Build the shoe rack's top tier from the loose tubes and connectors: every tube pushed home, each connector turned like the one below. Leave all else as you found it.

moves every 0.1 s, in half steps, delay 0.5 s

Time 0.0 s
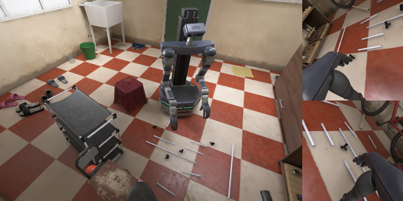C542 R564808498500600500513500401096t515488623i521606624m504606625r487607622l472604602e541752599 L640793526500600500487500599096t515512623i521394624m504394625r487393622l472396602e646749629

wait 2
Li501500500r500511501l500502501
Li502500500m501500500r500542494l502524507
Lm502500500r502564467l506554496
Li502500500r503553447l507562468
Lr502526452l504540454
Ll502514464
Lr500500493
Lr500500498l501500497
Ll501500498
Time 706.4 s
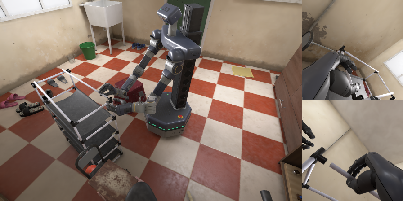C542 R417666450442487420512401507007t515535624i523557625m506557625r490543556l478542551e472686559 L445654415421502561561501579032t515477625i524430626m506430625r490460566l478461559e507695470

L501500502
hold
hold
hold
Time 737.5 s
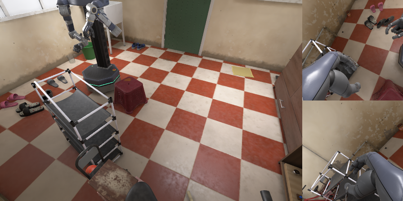C542 R308667629556502417417501444032t515523624i523570626m506570625r490540566l479539560e250666743 L362624597519597517583475550032t515476624i524430626m506430626r490460566l479461559e411622642

B565487525
B563487525
B560488524
B557488523
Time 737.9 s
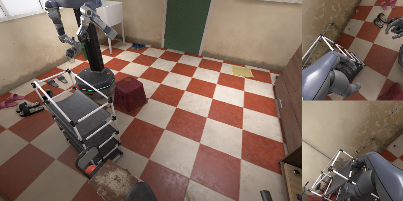C542 R303667600563502422422501437032t515523624i523570626m506570625r490540566l479539560e235666709 L359624573518597519578475557032t515476624i524430626m506430626r490460566l479461559e404622622

B554489521
B551490520
B548490519
B544491517
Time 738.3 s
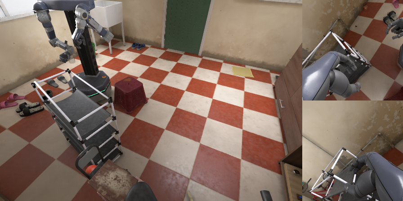C542 R300667573569502428428501431032t515523624i523570626m506570625r490540566l479539560e223666676 L358624551516597520574475563032t515476624i524430626m506430626r490460566l479461559e399622603

B540492515
B535492514
B531493513
B526494511
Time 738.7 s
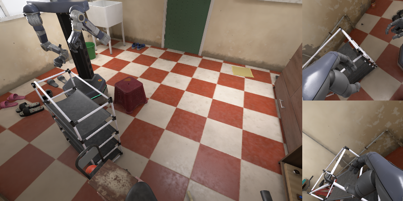C542 R299667551573502432432501427032t515523624i523570626m506570625r490540566l479539560e216666648 L358624533515597521569475567032t515476624i524430626m506430626r490460566l479461559e396622587

B522495508
B517496506
B512498505
B506499503
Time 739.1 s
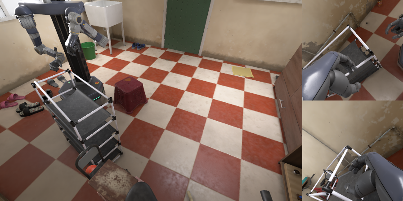C542 R299667535576502436436501423032t515523624i523570626m506570625r490540566l479539560e211666627 L359624519514597522566475571032t515476624i524430626m506430626r490460566l479461559e395622575

hold
hold
hold
hold
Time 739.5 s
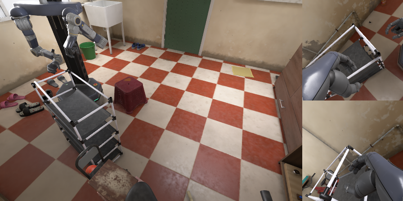C542 R300667527578502437437501422032t515523624i523570626m506570625r490540566l479539560e209666615 L360624512513597522565475572032t515476624i524430626m506430626r490460566l479461559e394622568

R529512503t500498500i500501499m500502500 L479534496499500498500e507502517
R560522507 L457566492e513504531
R570524507i500501500 L453580492497498499500e515502535
R567522504500502500500 L453580492497498497500e503516523
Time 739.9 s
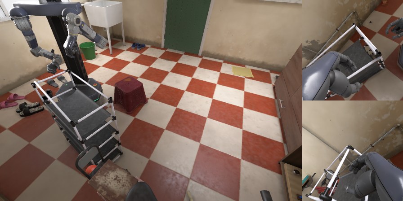C542 R300667527578502438438501422032t515523624i523570626m506570625r490540566l479539560e209666613 L360624512513597522564475572032t515476624i524430626m506430626r490460566l479461559e394622567

R561520500 L454578494497498497500e489534509
R552516495 L456572493e483542505
R543510488 L465564495497500499500e483538507
R535504485 L476554499497500497500e487532510
